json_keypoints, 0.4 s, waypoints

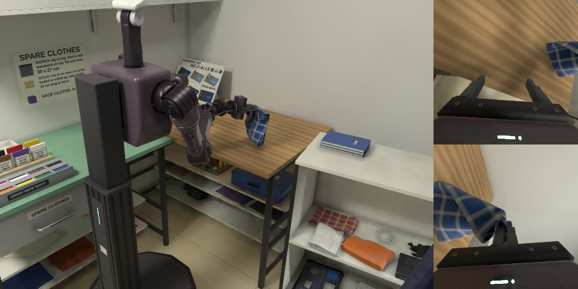R 698 -101 1036, 94 -29 -17, 17 -5 98, 5. L 541 117 925, 53 -8 -84, 33 -89 30, 92. Base. Camera -735 -1106 1661, 68 59 -43, 67 -75 2
{"right": {"points": [585.1, -65.4, 1057.3, 695.8, -100.1, 1024.3, 699.9, -101.4, 1048.5]}, "left": {"points": [477.3, 127.1, 1026.0, 559.9, 67.1, 941.8, 522.7, 166.8, 908.2]}, "base": [0.0, 0.0, 0.000]}

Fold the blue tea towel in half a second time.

{"right": {"points": [585.0, -65.1, 1058.0, 695.7, -99.9, 1024.9, 699.7, -101.1, 1048.7]}, "left": {"points": [477.4, 127.2, 1026.0, 559.9, 67.1, 941.7, 522.7, 166.8, 908.1]}, "base": [-0.1, -0.2, 0.000]}
